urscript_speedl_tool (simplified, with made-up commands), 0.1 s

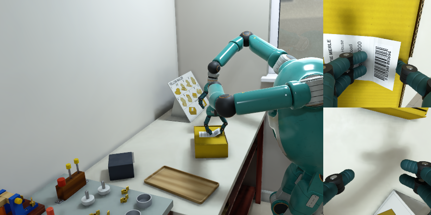R 246 537 1634, -14 99 -2, -98 -14 -16, 63, tips 0 -41 140, 12 40 141, -12 39 141. L 240 601 1410, -2 100 0, 100 2 -9, 36, tips 0 31 145, 12 -22 146, -12 -23 146. Base. Camera 693, -2 30 95, 100 7 0

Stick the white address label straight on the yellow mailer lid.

right: speedl(in_tool([0.000, 0.000, 0.000, 0.00, 0.00, 0.00]), a=5)
right: rq_move(127)
right: set_thumb([0.000, 0.000, 0.000])
right: set_index([0.000, 0.000, 0.000])
right: set_middle([0.000, 0.000, 0.000])
left: speedl(in_tool([0.001, -0.012, 0.009, -0.52, 0.01, -0.02]), a=5)
left: rq_move(176)
left: set_thumb([0.000, -0.032, 0.005])
left: set_index([0.000, 0.022, -0.002])
left: set_middle([0.000, 0.020, -0.001])
set_base([0.000, 0.000, 0.00])
